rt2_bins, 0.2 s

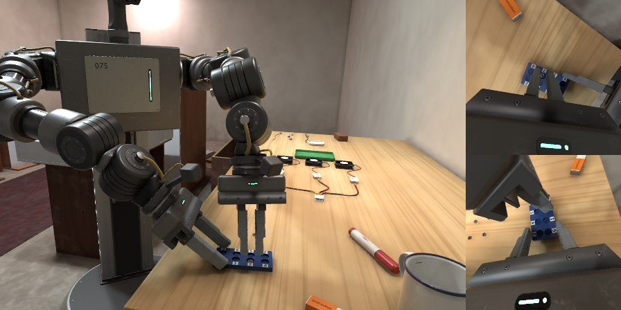R 730 67 19, 38 66 -65, 87 -50 0, 50. L 767 106 37, 33 -12 -94, -35 -94 0, 15. Camera 1178 -136 325, -87 43 -26, 43 90 3

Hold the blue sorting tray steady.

0 128 128 128 128 128 128 159 122 136 151 128 128 128 221
